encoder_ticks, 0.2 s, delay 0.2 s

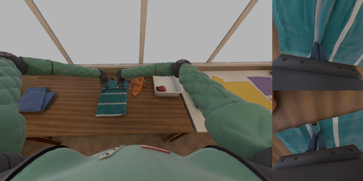R joints 73 8 -106 77 77 -68 -18, 762 149 18, 0 1 -100, -100 -2 0, 8. L joints 85 45 -124 93 83 -52 -37, 760 318 18, 0 0 -100, -100 -2 0, 5. Torso joints 843. Base. Head 0 52. Camera 141 5 794, 61 0 -79, 0 -100 0
2881,2143,836,2920,2921,1278,1844,8,3020,2557,635,3107,2989,1451,1629,5,843,0,0,2048,2048,2640

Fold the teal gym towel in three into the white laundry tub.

2920,2160,843,2975,2939,1252,1870,4,3074,2580,624,3159,3002,1423,1640,0,843,0,0,2048,2049,2639
